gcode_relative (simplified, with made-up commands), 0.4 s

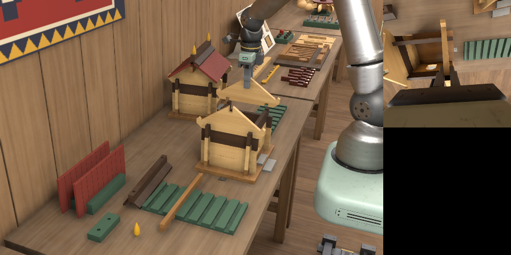R 439 -230 253, 0 0 -100, -1 -100 0, 12. Base. Camera 78 1155 787, 34 -83 -45, -92 -38 1

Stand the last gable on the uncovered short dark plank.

G91 G1 X0.3 Y0.2 Z-7.2 A0.0 B0.0 C0.0 S0.0
